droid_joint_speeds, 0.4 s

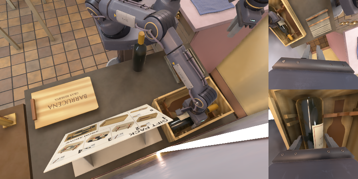R joints -31 85 -30 39 11 58 107, 658 49 864, 16 1 -99, -99 -6 -16, 80. L joints 19 11 30 93 -25 82 -103, 422 252 1155, 0 -1 -100, -88 48 0, 22. Torso joints 568. Base. Camera 721 -296 1625, -36 17 -92, 34 94 4

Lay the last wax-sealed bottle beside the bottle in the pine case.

[-0.17, -0.37, -0.02, 0.24, -0.03, 0.16, -0.01, 0.28, -0.17, 0.14, -0.03, -0.01, -0.15, 0.15, 0.49, 0.24, 0.000, 0.000, 0.000, 0.000]
